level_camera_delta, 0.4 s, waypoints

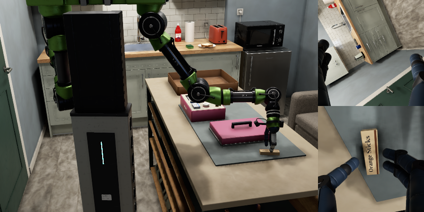R 514 776 1375, 0 100 0, 9 0 100, 37, tips 0 -28 145, 12 26 147, -12 27 147. L -580 521 1964, 14 45 88, -47 82 -34, 126, tips 0 75 145, 12 -74 147, -12 -74 147. Base. Camera 827, -1 38 93, 100 2 0

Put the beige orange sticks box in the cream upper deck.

R500515500500501499499t500501500i500500500m500500500 L501500500500500500500 B500500500
